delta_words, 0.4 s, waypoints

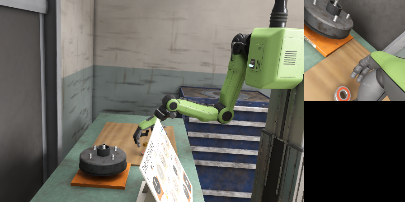R 4 494 1260, 0 100 0, -99 0 -15, 51, tips 15 14 124, 24 80 126, 6 79 125, -10 40 66. Base. Camera 1380, 1 22 97, 100 -6 0

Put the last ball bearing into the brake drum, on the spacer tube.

R right 2 down 39 near 3 ccw 1 open 1t500501500i500500500m500500500r500500500 B500500500
